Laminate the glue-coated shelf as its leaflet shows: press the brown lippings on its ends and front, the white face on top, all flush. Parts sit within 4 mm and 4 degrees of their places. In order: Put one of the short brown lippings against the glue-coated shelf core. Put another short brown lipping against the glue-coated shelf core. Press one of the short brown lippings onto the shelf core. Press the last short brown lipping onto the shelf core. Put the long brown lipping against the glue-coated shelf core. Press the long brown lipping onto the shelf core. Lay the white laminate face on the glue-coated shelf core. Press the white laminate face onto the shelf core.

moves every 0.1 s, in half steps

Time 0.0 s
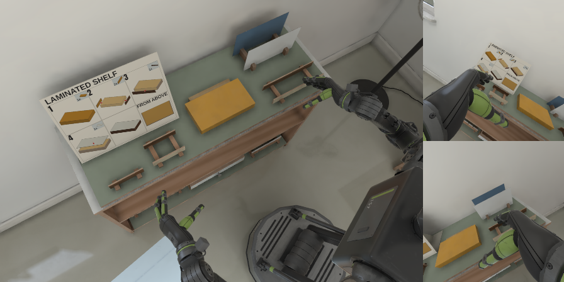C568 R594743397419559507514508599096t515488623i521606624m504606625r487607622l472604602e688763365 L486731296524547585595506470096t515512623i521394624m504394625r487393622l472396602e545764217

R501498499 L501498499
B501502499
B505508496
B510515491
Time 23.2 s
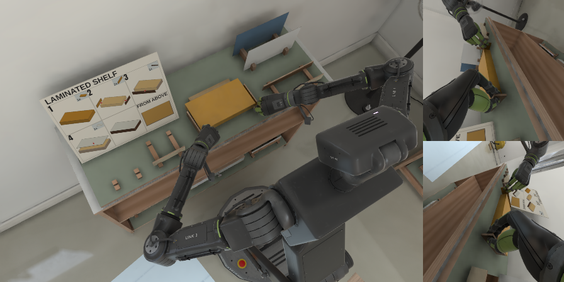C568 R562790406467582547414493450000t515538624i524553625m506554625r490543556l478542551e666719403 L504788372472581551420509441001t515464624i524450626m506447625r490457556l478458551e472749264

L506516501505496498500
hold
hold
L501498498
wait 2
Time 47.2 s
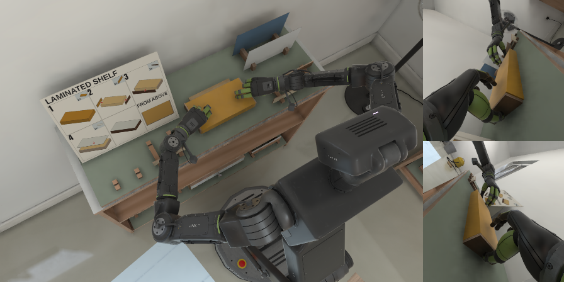C568 R545788421436573524425449457062t512504624i523581626m506581625r490540566l479539559e655727405 L500787395511572569427552457063t512497624i524419625m506419625r490460566l479461560e476756279

Rt506519500 Lt506479499
Rt506520500 Lt506477499
Rt507521499 Lt507476499
Rt507522499 Lt507475499
Rt507523499 Lt507474498
Rt506514500i500498500m500498500 Lt507473498
R502496496t503505500i500491500m500492500 L503496497t507472498
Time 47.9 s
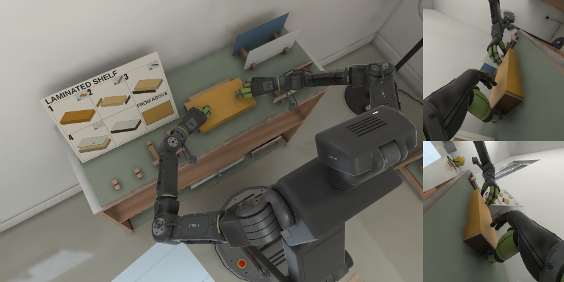C568 R545788421437573525425449458059t514506624i523581626m506581625r490540566l479539559e655727405 L499787395510572569426552456060t514494624i524419625m506419625r490460566l479461560e476756279

R519496507t502515499i500494499m500495499r500500499l500501499 L490496489t507471497
R531478514t503530496i499489498m500490497r500500497l500500498 L482486483t507473497
R534452516t503542490i499485496m500485495l501500497 L478472481
R534432516499506502500t503534490i499486497r500500497l501500497 L482446483t503488498e476472485
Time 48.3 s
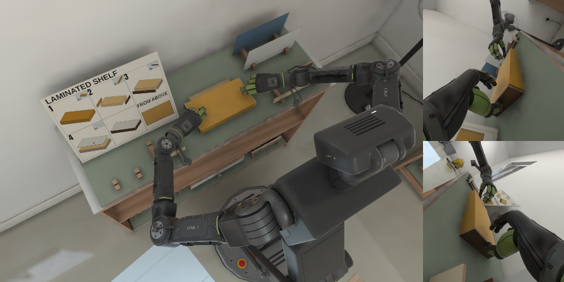C568 R550784424435572523426448457020t516533621i523568624m506569622r490540563l479539558e659723405 L494785392512571569427553458038t520472623i524419625m506419625r490460566l479461560e475755276

R538426518497518501500t503527488i499481495m500482495r500500497 L486422483499498502500t500496499e465454481
R542444519497530503500t498478507i501508503m500507504r500500499 L484418468494496508500t496512502e457434469
R543470522497536505500m500511506r500500502l500500503 L480428447489496515500t495519502
R542490519496534505500 L480446438486496516500t496518502
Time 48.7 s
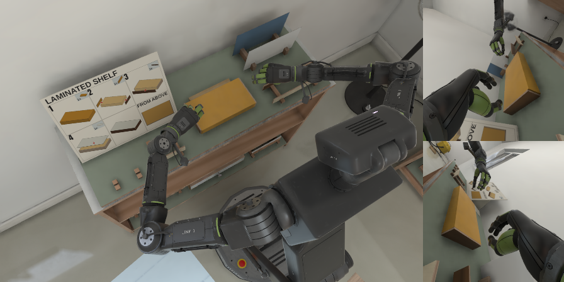C568 R559772429439572534421445473016t516534622i523566624m506566624r490540562l479539556e672721399 L491770385506575566425547454042t518476624i524419625m506419625r490460566l479461560e467741269

R538496518495530502500 L482460443486494516500t497511501
R535496516495528502500r500500502l500500502 L485468447486494516500
R536496517493530501500 L486472454489496515500t499502500
R539494520491530500500r500500502 L490476460491498511500
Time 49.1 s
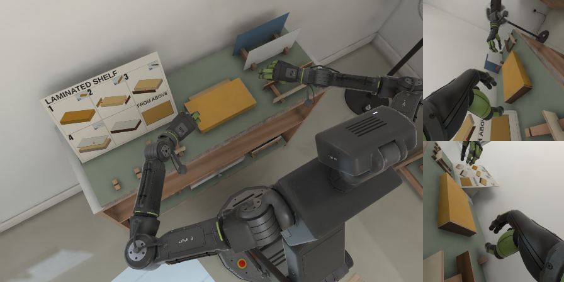C568 R566772433447573543418443494031t515524624i523570625m506570626r490540565l479539560e680730389 L487763373494581559422533447053t515487624i524419625m506419625r490460566l479461560e463728259

R543492522489532499500 L492478465491498509500
R544490525487534499500 L495486478495498506500
R549492527486534498500 L498494490
R552490531481534498500
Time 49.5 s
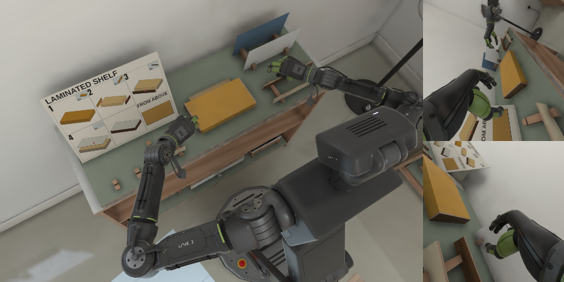C568 R576771438459578547419445519031t515524624i523570625m506570626r490540566l479539560e685739380 L485760368490583555421527445053t515487624i524419625m506419625r490460566l479461560e462723255

R554490531479536497500
R557488533475534497500
R561488535470532497500
R562488537469530497500
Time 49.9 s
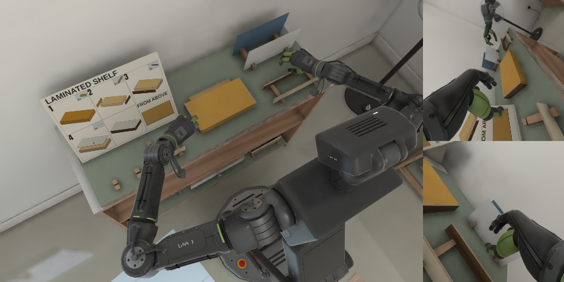C568 R589769445471587540426453549031t515524624i523570625m506570626r490540566l479539560e688736378 L485760368490583555421527445053t515487624i524419625m506419625r490460566l479461560e462723255

R561490535470524497500
R559490534470518499500
R557490533470516499500
R558490536469514501500
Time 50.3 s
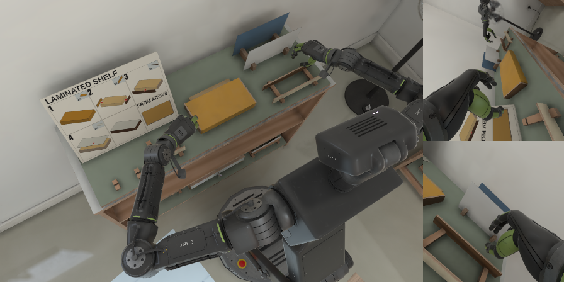C568 R602768452478595523435468569031t515524624i523570625m506570626r490540566l479539560e691726381 L485760368490583555421527445053t515487624i524419625m506419625r490460566l479461560e462723255

R562492537467510505500
R566490539468506507500
R566490537469502510500
R562498533471502511500
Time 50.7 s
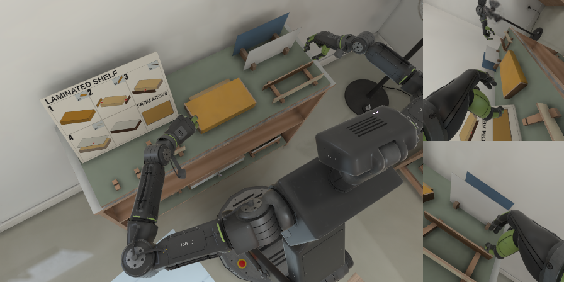C568 R616767460474597501440483578031t515524624i523570625m506570626r490540566l479539560e690722382 L485760368490583555421527445053t515487624i524419625m506419625r490460566l479461560e462723255

R555510530473502512500
R537530519474506508500
R518554508477512503500
R504554502484514497500
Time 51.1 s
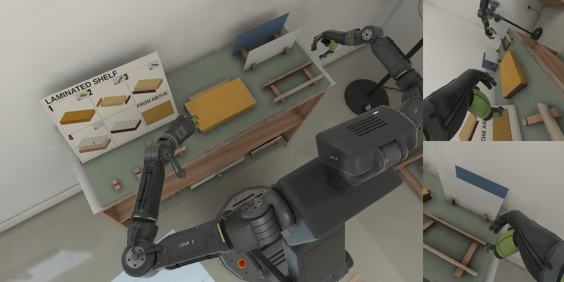C568 R624773465468593483445496583031t515524624i523570625m506570626r490540566l479539560e686728385 L485760368490583555421527445053t515487624i524419625m506419625r490460566l479461560e462723255

R499538497491510496500
R499518497496506498500
hold
hold
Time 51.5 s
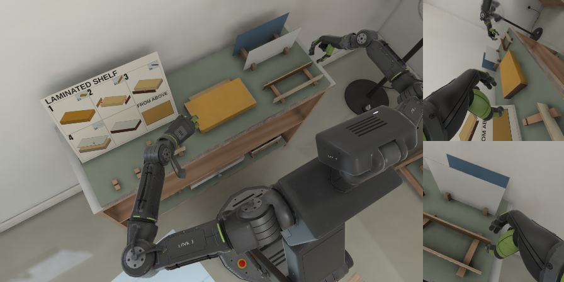C568 R624779465468593481449500586031t515524624i523570625m506570626r490540566l479539560e685730386 L485760368490583555421527445053t515487624i524419625m506419625r490460566l479461560e462723255

R497514497t500501500i500499500m500497499
R492532494500502500500t500504500i500496500m500495499
R491540491m500495500
R494536493500502500500t500504500i500496500m500496500 L501498498
